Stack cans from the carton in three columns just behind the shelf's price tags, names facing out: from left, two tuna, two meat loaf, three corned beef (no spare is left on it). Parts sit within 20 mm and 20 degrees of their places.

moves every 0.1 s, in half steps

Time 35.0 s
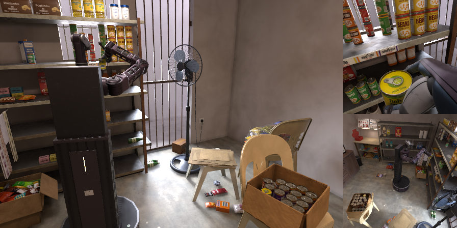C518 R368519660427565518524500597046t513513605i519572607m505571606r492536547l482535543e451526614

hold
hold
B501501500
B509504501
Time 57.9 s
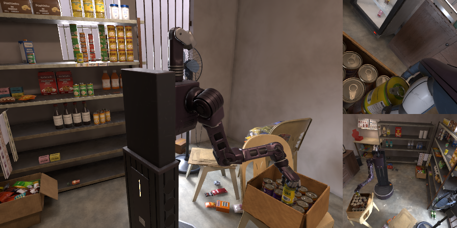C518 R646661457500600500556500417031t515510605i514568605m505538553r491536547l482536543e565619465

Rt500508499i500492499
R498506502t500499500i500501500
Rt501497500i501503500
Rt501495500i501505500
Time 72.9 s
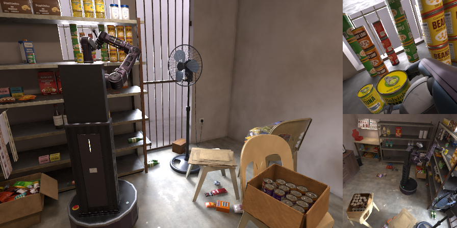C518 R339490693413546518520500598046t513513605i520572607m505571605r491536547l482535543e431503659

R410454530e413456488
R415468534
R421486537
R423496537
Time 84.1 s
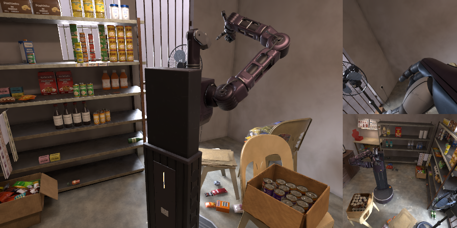C518 R581483570454546576586500552039t513504605i513575605m505536562r492534555l482533550e618496479

hold
hold
R500502502
R506508505500498500500
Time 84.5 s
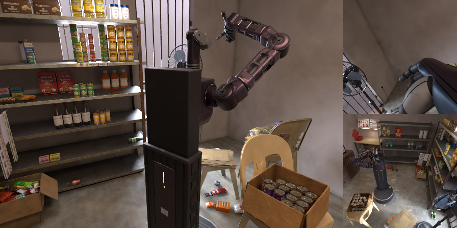C518 R581483570454546576586500552039t513504605i513575605m505536562r492534555l482533550e618496479

R513514511498496502500
R522522518498496502500e521528512
R530530521498496504500e527536516
R538542527498494504500e534548517
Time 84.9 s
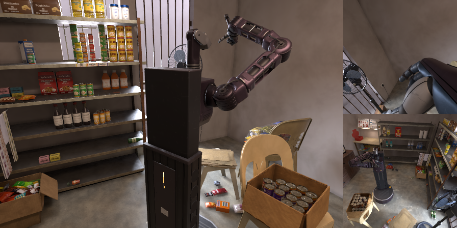C518 R586488573451546574584502554039t513504605i513575605m505536562r492534555l482533550e621501481

R547550530496492504500e537556515
R555560531496492504500e540566517
R561570533497494506500e541574514
R567584532499494506500e543584510
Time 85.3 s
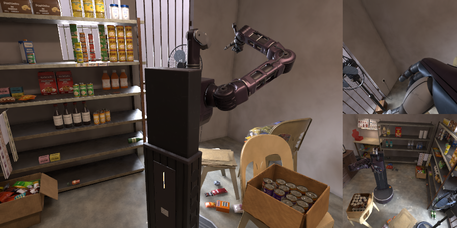C518 R597500579446545571581506558039t513504605i513575605m505536562r492534555l482533550e628512484

R573596532499496506500e541592504
R577610527497496506500e538602501
R580620523e534606493
R584632517496500502500e529610485
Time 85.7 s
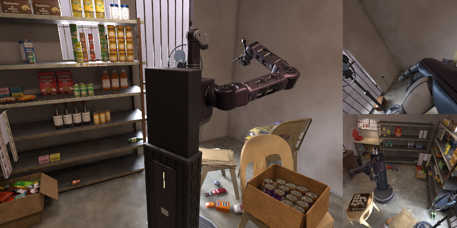C518 R612521584443545569579510560039t513504605i513575605m505536562r492534555l482533550e636531484

R583648509494502501500e524616474
R582660497492502501500
R579670485492504499500e508618459
R576678471490504495500e502616450
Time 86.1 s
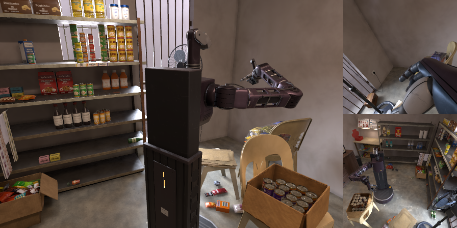C518 R628552582444548567580513558039t513504605i513575605m505536562r492534555l482533550e639552478

R567682460487506493500e493612442
R560684447485506489500e488594433
R554686433483506487500e482588427
R551686421479506484500e475580424
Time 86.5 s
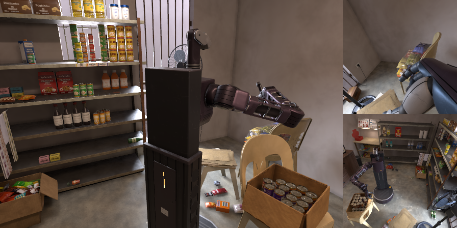C518 R639582573448556564583513555039t513504605i513575605m505536562r492534555l482533550e637571466

R548682409476506480500e471570424
R544674402472508474500e469558426
R541666392469508471500e467548427
R538654384465506469500e466540431
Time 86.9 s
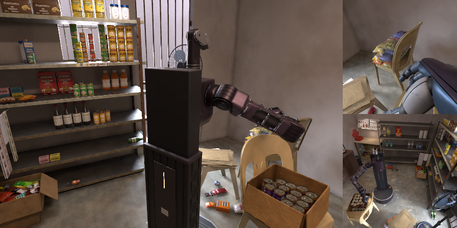C518 R648617555461574555587510549039t513504605i513575605m505536562r492534555l482533550e631583452

R536644378463504467500e464534433
R531630375461502469500e467526439
R527614377461500469500e467520443
R522596380463498471500e471512446
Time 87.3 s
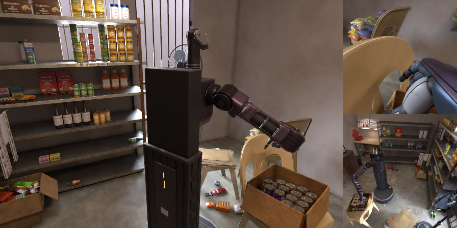C518 R655645528480592533589503546039t513504605i513575605m505536562r492534555l482533550e624588441

R516584386466498473500e472508450
R511570395468496477500e476504456
R508558405470494481500e479500462
R505546415472494482500e481498468
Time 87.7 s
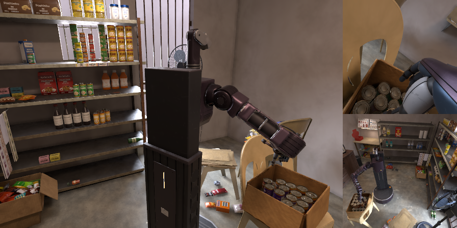C518 R657658507493599513587500549039t513504605i513575605m505536562r492534555l482533550e619589432

R504534431477494486500e484498473
R501526444481496490500
R503518460487496493500
R500512474492498495500
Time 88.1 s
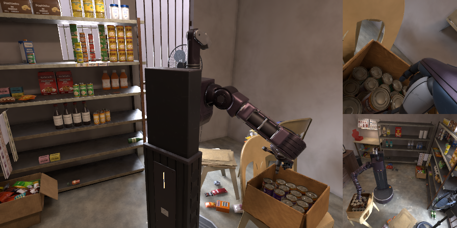C518 R658663497499600502586500551039t513504605i513575605m505536562r492534555l482533550e617589428

hold
R498502496
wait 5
R500500504
hold
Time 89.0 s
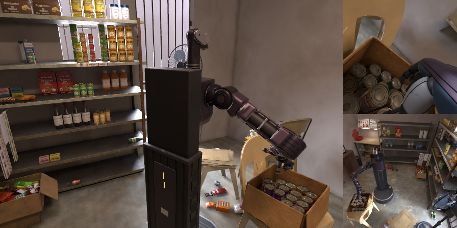C518 R658663496500600500586500551039t513504605i513575605m505536562r492534555l482533550e616589427

R500500502
hold
hold
R505520508
R511542515
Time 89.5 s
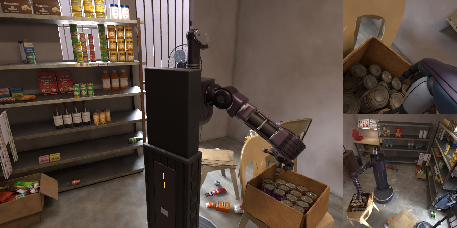C518 R659664496500600500586500551039t513504605i513575605m505536562r492534555l482533550e616589428

R514556519
R514554517
R507550511
R503544506
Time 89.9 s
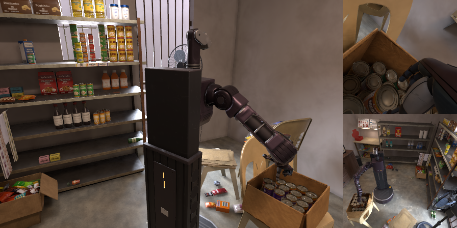C518 R661675499499600500586500551039t513504605i513575605m505536562r492534555l482533550e614597435

R500538502
R500534500
R498532500
R498530500
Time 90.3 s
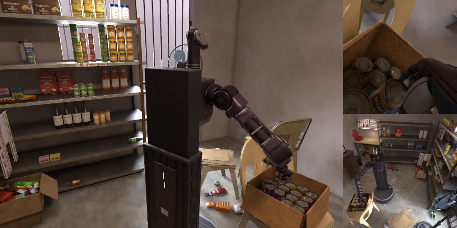C518 R661682499500600500586500551039t513504605i513575605m505536562r492534555l482533550e612601438

R498520502
hold
R498500500
Rt500504500i500495500
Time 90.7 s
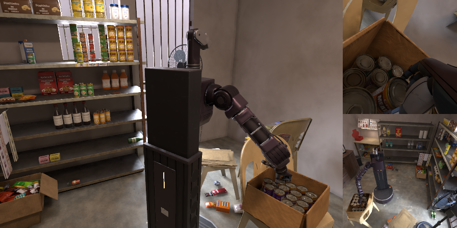C518 R661685499500600500586500551039t513504605i513575605m505536562r492534555l482533550e611603440

hold
Ri500495500
Rt500503500i500499500
Rt500503500
Rt500503500
Rt500499500i500498500
Rt500510499i501487499m500500499r500500499l500500499
Rt501522496i502476496m500500497r500500497l500500498
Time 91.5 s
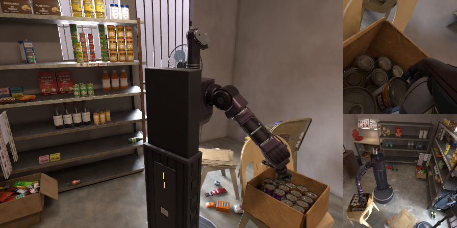C518 R661685499500600500586500551032t513509605i513570605m505536562r492534555l482533550e611603440

Rt502530493i503470493l501500498
R498496500m500500497l501500498
R500478500t502531492i503469492m500500497r500500498l501500498
R500452500r500500498
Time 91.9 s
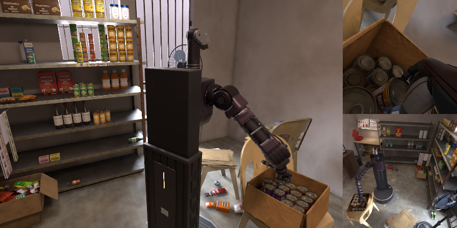C518 R661684499500600500586500551029t513511604i513569605m505537559r492534553l483533548e612602439

R500418502m500500497r500500498l500500498
R498396502
R498390500m500500498r500500498l500500498
R498400500m500500498r500500498
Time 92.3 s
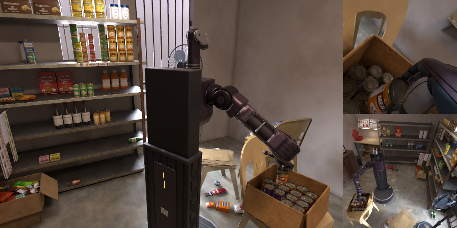C518 R661667499500600500586500551029t513511605i513569605m505537555r492534550l482533545e616593431

R500434500
R498470502
Rm500501499r500501499l500501499
hold
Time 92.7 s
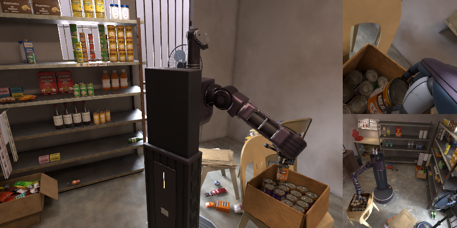C518 R661659499500600500586500551029t513511605i513569605m505537554r492533549l482533544e618588429

hold
R513500489498520500500
R528502475498542500500r500501499l500501499
R539502464498562500500e491524513
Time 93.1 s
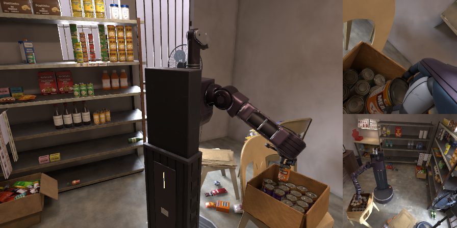C518 R664659497499600500591501541030t513511605i513569605m505538553r492535548l482534543e617589430

R539502464500566498500e491526517
R534504471500554498500e494524519
R522510480500538498500e493522517
R511516489500520500500e495518514
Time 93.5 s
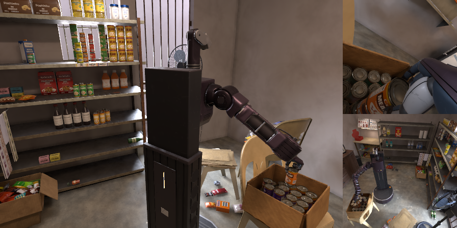C518 R670660491500600500600500506030t513511605i512569605m505538553r492535547l482535543e616594433

R504518496t501523495i503475495r500501500e495514510
R498512500t500508499i501491499e497508506
R498506502498500498500t500499500i500501500r500499500e498502504
Rt500497500i499503500r500499500
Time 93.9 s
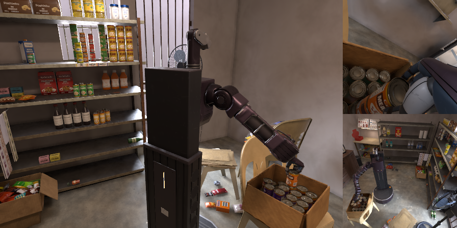C518 R671663491500600500600500503032t513509604i513570605m505538553r492536547l482535543e615596434

Rt500496500i499505500
R498500500t500490500i500510500m500499504r500500503l500499503
Rt500493500i500507500m500500505r500499503
Rt500496500i500502500m500500505r500499506l500498505
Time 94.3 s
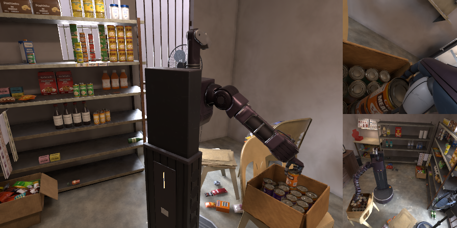C518 R671663491500600499600500503044t513501605i512579605m505537556r492535549l482534545e615596434

Ri500498500m500500505l500500503
Rt500501500m500499504
R498494500t500495500i500505500r499500503l501500502
R498470500502502500500l501499502
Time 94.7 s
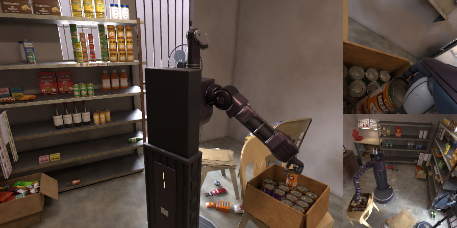C518 R671663490500600499600500503045t513500605i512578605m505536561r492534554l482534548e615596434

R498446496506504499500t500495500i500505500m500500501
R495448488522514500500
R488470479540524499500
R483490471554534497500
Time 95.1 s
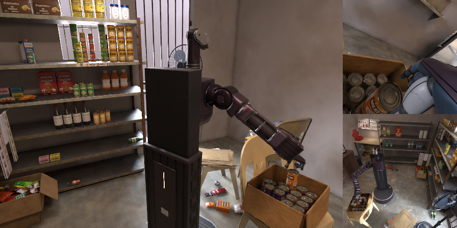C518 R670655489501599512600500494052t513495605i512583605m505536562r491534556l482533550e615591427

R481498470558536493500
R479500470559538491500
R479504468557538487500
R474518460557538481500
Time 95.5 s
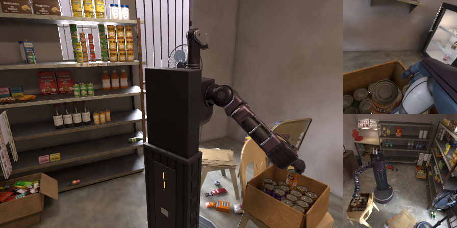C518 R667654484514588546596501471052t513495605i512583605m505536562r491534556l482533550e602594417

R470532450554538477500
R463546445548534478500
R465550449538528481500
R473540466523518488500
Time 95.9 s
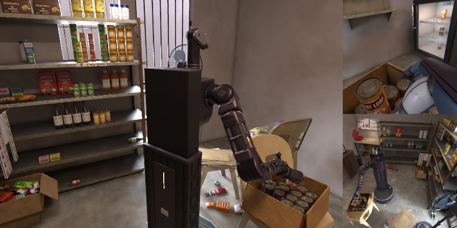C518 R662660475537566565587500451052t513495605i512583605m505536562r491534556l482533550e575609419

hold
hold
hold
hold
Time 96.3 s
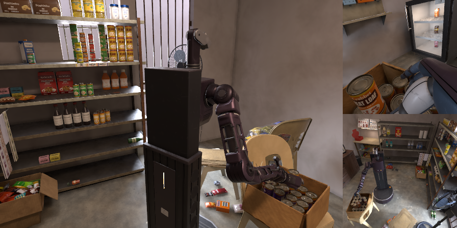C518 R660663473541563567585500448052t513495605i512583605m505536562r491534556l482533550e569613422

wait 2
Rt500499500i501501500m500500504
Rt500498500i504503500m499504519
Rt500496499i506505499m499524537
Rt500496499i506504499m500544537
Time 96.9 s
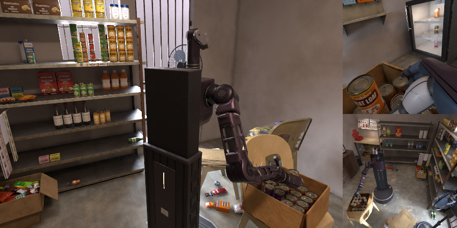C518 R660663473541563567585500448058t513493604i516587605m504540583r491534556l482533550e569613422

Rm501544522
Rm501532506
Rm501516500
hold
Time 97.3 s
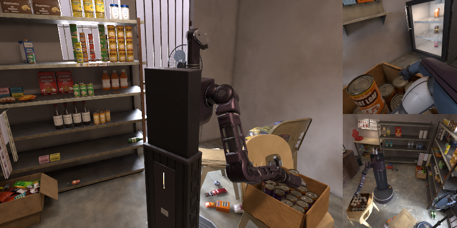C518 R660663473541563567585500448081t513490603i519586605m505587605r491534556l482533550e569613422

R503502506t500503501i501499500m500499500
R516508527500496498500t500507502i500497501m500494500r500500499
R532518549500494498500t500503501i501500500m500497500r501500500e543514532
R544520562500492498500t500510502i500497500m500495500r500500499e556516543
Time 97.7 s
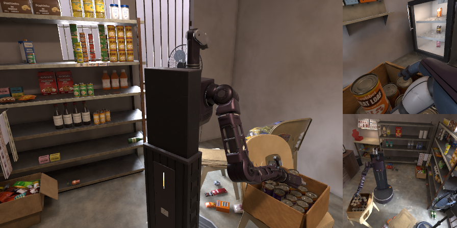C518 R663664477540562567586500449077t513494605i520583606m505585605r492534555l482533550e573614426

R542518563500492500500t500499500i500502499m500501500r500501500
R533512557i500503499
R524506548t500501499i500503498m500495500
R515504531i500502499m500495500
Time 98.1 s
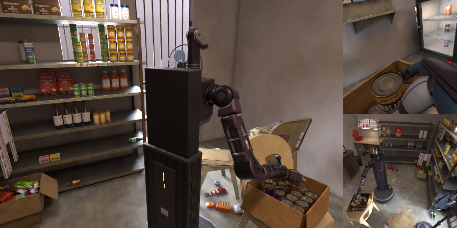C518 R670667488538562569588500452075t513495605i520582607m505584605r492534555l482533550e581617434

Ri500501499m500495500
R500500502t500503500i500502499m500495500r500499500
Rt500504500i501503498m500495500
Rt500504500i501503498m500495500
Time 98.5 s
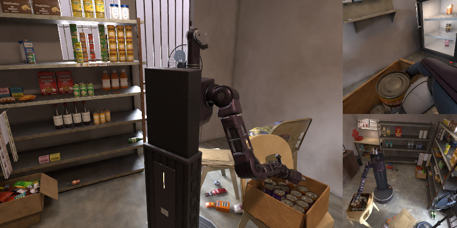C518 R671667490537562569588500452064t513501605i519579607m505576605r492534555l482533550e582617435

Rt500504500i501508498m500495500
Rt500504500m500495500
Rt500504500i500507498m500495500
Rm500495500
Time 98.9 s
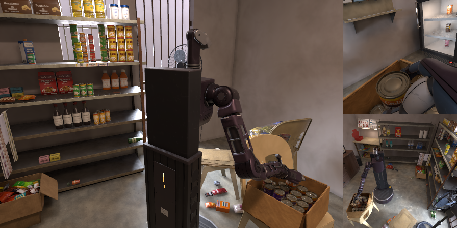C518 R671667490537562569588500452060t513506605i520586605m505571605r492533555l482533550e582617435

Rt500503500m500495500
Rt500503500m500499500
Rt500505500i500498501m500497500
Rt501517498i500492502m500492498r500501498l500500499
Rt501527495i499486503m500486496r500500497l500500498
Rt502528494i499487502m500484495l501500498
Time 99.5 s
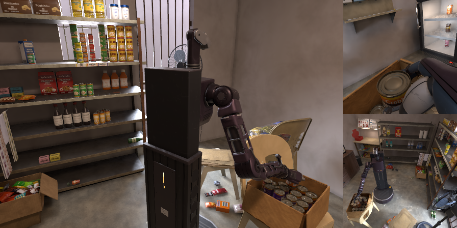C518 R671667490537562569588500452053t513510605i520581607m505569606r492534554l482533549e582617435

R500494500t501527494i499489501m499480495r500500498l501500498
R500474500t501527494i500492500m499478494r500500498l501500498
R498444502i500495500r500500498
R495410510500498500500i500497500m500478494r500500498l500500498
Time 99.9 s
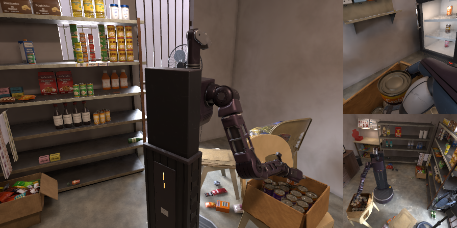C518 R671663489538562569588500452046t514512605i519571608m505570605r492533551l483533546e583616432

R492384525500492500500t501528493r500500498l500500498e539454442
R481380554500482500500e554448453
R471386583500474500500t500527493r500501498l500501498e566452472
R465392603500468500500e572456494
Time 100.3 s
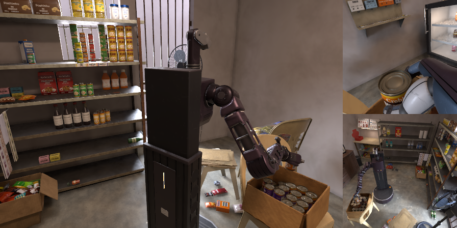C518 R668642498531562572592500460046t514512605i519572608m505570605r492534549l482533544e591607424

R463394608500466500500e577458509
R463392608500464500500e580456521
R463392608502464500500i501497500r500501499l500501500e583458531
R461388604502464500500e582458541
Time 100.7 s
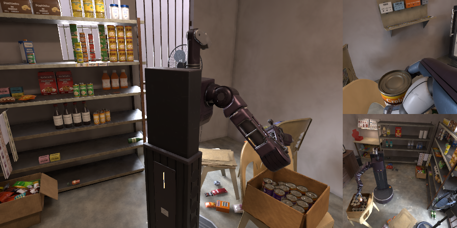C518 R661622518515562577598500481046t513512604i519572608m505570605r492535548l482534543e605600427

R457384600500466500500e579458549
R454378592500468500500e571458556
R451376587500468500500t500527493i500498500r499501499l500501499e566462565
R449374579502470500500e558464571
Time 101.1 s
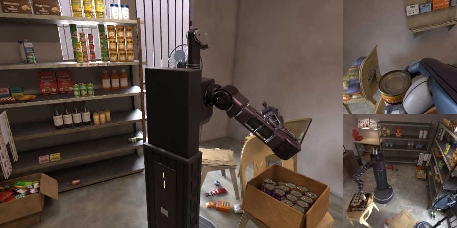C518 R653601536499562578600500502046t513512604i520572608m505570605r492535547l482535543e619593437

R446372575502472498500e557460577
R444368567502472500500e561436573
R441368561500474500500e564410569
R441366555500474500500e560392563
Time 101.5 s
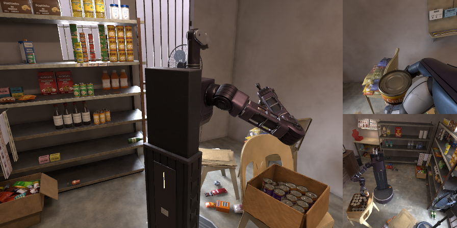C518 R642577549485562577598500519046t513512604i519572608m505571606r491536547l482536542e631582451

R438364552502476500500e550386564
R438362552502476500500e538384567
R438364552502476500500e527382562
R438364552500476500500e516374563
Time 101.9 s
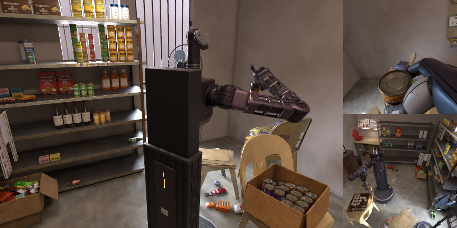C518 R631552559474563573594500534046t513512604i519572608m505571606r491536547l482536542e639561464

R436362552502476500500
R434360552502476500500e493368553
R436366552502476500500e482364542
R446382543502480500500e474370524
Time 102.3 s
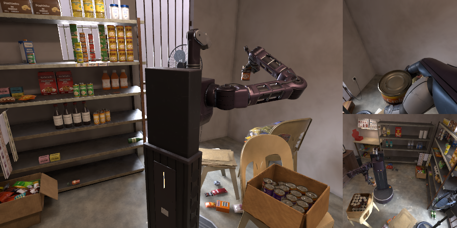C518 R619527569462563568588500548046t513512604i519572608m505571606r491536547l482536542e638537475

R455404532500484500500e472406525
R472438521e481444516
R489472509502496500500e492478505
hold
